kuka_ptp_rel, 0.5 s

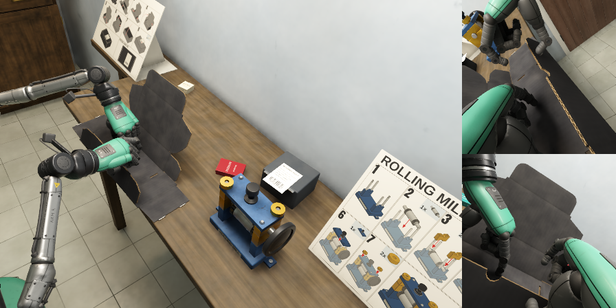R joints 50 33 -44 116 8 -68 55, 606 -68 884, 43 17 -88, 90 3 44, 35, tips 15 13 113, 15 83 114, 6 44 74, -10 40 66, -22 39 59. L joints 78 12 -43 53 77 -85 -61, 637 44 835, 1 0 -100, -4 100 0, 59, tips 15 3 124, 15 -98 125, 6 -44 74, -10 -41 66, -21 -39 59. Torso joints 170. Base. Camera 376 -727 1559, 49 53 -69, 78 -62 7

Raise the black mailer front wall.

R: PTP_REL {A1 -1.57, A2 7.12, A3 4.63, A4 9.56, A5 11.60, A6 -5.07, A7 -1.62}
R: GRIP(37.8)
R: SET_thumb({thumb_x -0.1, thumb_y -1.1, thumb_z 0.4})
L: GRIP(43.8)
L: SET_thumb({thumb_x 0.8, thumb_y -1.4, thumb_z 0.2})
L: SET_index({index_x 0.0, index_y 3.0, index_z 1.0})
